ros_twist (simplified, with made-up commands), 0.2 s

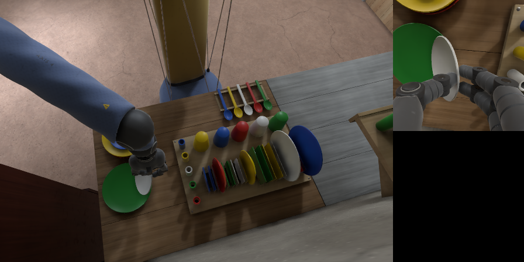R 757 -405 123, 3 -10 -99, 7 99 -9, 0, tips 0 -12 177, 15 8 177, -15 9 176. Base. Camera 983 -315 927, -37 14 -92, 33 94 1

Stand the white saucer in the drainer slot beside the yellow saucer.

twist: {linear: {x: -0.046, y: 0.198, z: 0.203}, angular: {x: 0.60, y: -0.23, z: 0.09}}
gripper: {position: 0.000}
thumb: {thumb_x: 0.000, thumb_y: 0.000, thumb_z: 0.000}
index: {index_x: 0.000, index_y: 0.000, index_z: 0.000}
middle: {middle_x: 0.000, middle_y: 0.008, middle_z: 0.005}
cmd_vel: {linear: {x: 0.000, y: 0.000}, angular: {z: 0.00}}
